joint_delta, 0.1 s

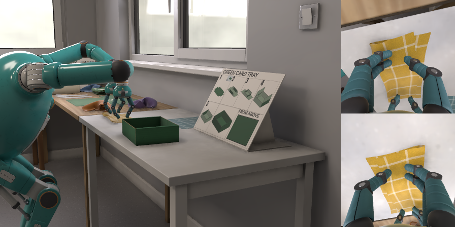R joints 119 55 -74 107 94 -90 -92, 489 -73 31, -1 0 -100, -99 16 1, 28, tips 0 -23 146, 12 22 147, -12 22 147. L joints 139 59 -101 110 -76 72 67, 486 90 30, 1 0 -100, 99 -16 1, 25, tips 0 21 145, 12 -21 146, -12 -21 146. Torso joints 271. Base. Camera 11 -1948 365, 36 92 -17, 93 -36 -1

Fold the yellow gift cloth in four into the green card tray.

R494498498496493505487501t500500500i500500500m500500500 L495501497505492494513503t500502500i500499500m500499500 B500500500
